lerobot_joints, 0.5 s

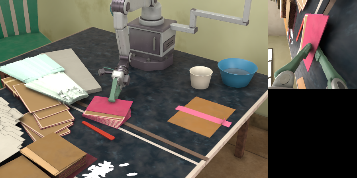R joints -7 77 119 -6 -72 -92, 480 75 542, 81 18 -55, -54 -13 -83, 6. Camera 1573 822 1333, -75 -44 -49, -50 86 -1
{"j1.pos": -6.5, "j2.pos": 77.0, "j3.pos": 118.5, "j4.pos": -5.5, "j5.pos": -71.9, "j6.pos": -92.1, "grip.pos": 6}

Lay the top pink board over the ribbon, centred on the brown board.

{"j1.pos": -6.7, "j2.pos": 68.2, "j3.pos": 123.5, "j4.pos": -5.5, "j5.pos": -67.9, "j6.pos": -91.6, "grip.pos": 0}
